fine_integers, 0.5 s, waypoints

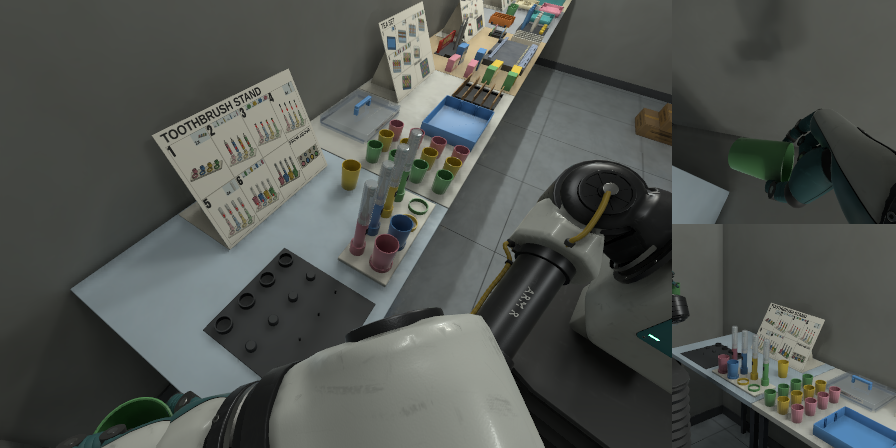R 550 -362 358, 3 -71 -70, 100 4 0, 31, tips 15 15 124, 15 77 125, 6 45 63, -10 42 56, -22 42 51. Base. Camera 486 -257 643, -52 -39 -76, -67 74 8
54963,-36242,35828,17158,17873,-7191,3084,1471,1486,12426,1482,7680,12539,621,4460,6259,-1012,4207,5629,-2189,4181,5107,0,0,0

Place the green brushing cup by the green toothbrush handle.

54947,-36220,35794,17149,17870,-7190,1588,1528,2682,12322,1603,6439,12347,621,4462,6251,-1059,4158,5683,-2140,4138,5138,-3267,405,-954
